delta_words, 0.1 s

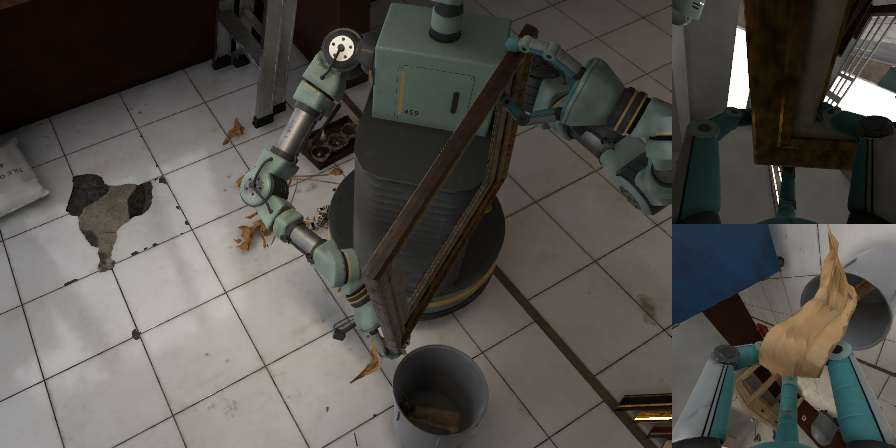R 126 1229 547, 54 63 -55, 35 43 83, 0, tips 0 -6 132, 9 -3 132, 1 7 132. L 249 549 688, -82 -4 57, -39 76 -51, 76, tips 0 46 146, 32 -25 145, -47 -19 146. Camera 1713, -1 81 59, 100 1 0

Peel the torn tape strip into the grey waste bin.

R right 63 down 33 away 1 tipaway 3 cw 1 tipleft 5 open 24t500519483i470491471m521480470 L up 1 tipnear 1 tipleft 1 close 15t500462488i462529478m550521478
